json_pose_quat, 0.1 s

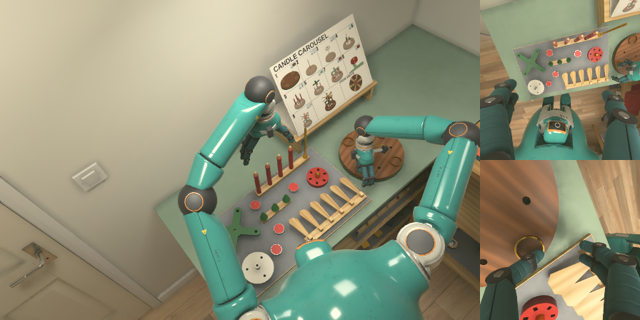R 406 -355 52, -24 5 -97, -94 24 25, 54, tips 0 -33 145, 12 38 147, -12 38 147. L 439 -9 415, 0 0 -100, 0 -100 0, 126, tips 0 75 145, 12 -74 147, -12 -74 147. Base. Camera -160 192 1286, 56 -11 -82, -38 -92 -14
{"right": {"position": [0.406, -0.355, 0.052], "rotation": [0.081, 0.610, -0.783, -0.094], "gripper": 0.054, "thumb": [0.000, -0.033, 0.145], "index": [0.012, 0.038, 0.147], "middle": [-0.012, 0.038, 0.147]}, "left": {"position": [0.439, -0.009, 0.415], "rotation": [0.000, 1.000, 0.000, 0.001], "gripper": 0.126, "thumb": [0.000, 0.075, 0.145], "index": [0.012, -0.074, 0.147], "middle": [-0.012, -0.074, 0.147]}, "base": [0.000, 0.000, 0.000]}

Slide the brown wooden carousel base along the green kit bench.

{"right": {"position": [0.405, -0.355, 0.053], "rotation": [0.082, 0.610, -0.782, -0.096], "gripper": 0.055, "thumb": [0.000, -0.036, 0.145], "index": [0.012, 0.035, 0.147], "middle": [-0.012, 0.035, 0.147]}}
